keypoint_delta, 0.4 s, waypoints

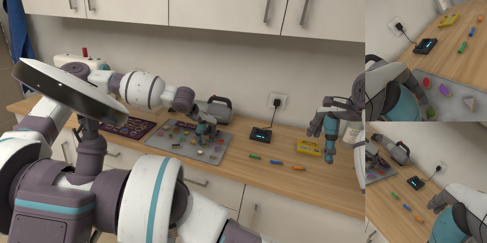R 437 389 595, 0 100 0, 16 0 99, 119, tips 21 -14 152, 30 130 154, 6 130 155. L 123 584 897, 0 100 1, -83 0 -56, 16, tips 21 -32 153, 23 -83 155, 9 -55 93. Base. Camera 623, 1 48 88, 100 -3 0

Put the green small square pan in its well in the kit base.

R500500500 L500514500506499503496499498t500496500i501504500m500500499 B500500500
